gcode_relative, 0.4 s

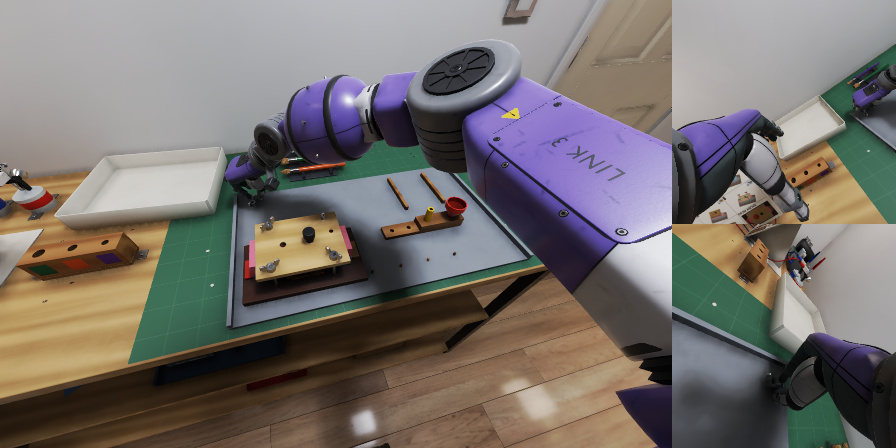R 664 71 28, 26 -5 -96, 38 92 5, 5, tips 15 33 125, 16 61 126, 7 44 74, -10 41 66. L 477 353 328, 0 0 -100, -100 0 0, 96, tips 15 12 123, 21 -106 124, 4 -106 125, -13 -107 122. Base. Head -14 48. Camera 177 -19 424, 65 -16 -74, -24 -97 0

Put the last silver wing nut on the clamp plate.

T1 G91 G1 X0.0 Y0.0 Z0.0 A0.0 B0.0 C0.0 S0.6
T1 M100 (thumb) 0.0 7.5 0.1
T1 M100 (index) 1.4 -7.9 0.2
